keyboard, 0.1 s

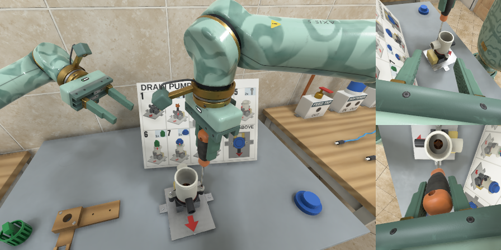R 39 255 239, -1 100 0, -46 0 89, 33. L -170 225 335, 82 47 -34, -39 0 -92, 54. Base. Head 8 39. Camera 487, 0 63 78, 100 0 0

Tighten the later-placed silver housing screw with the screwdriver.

R> a1 e12 x10
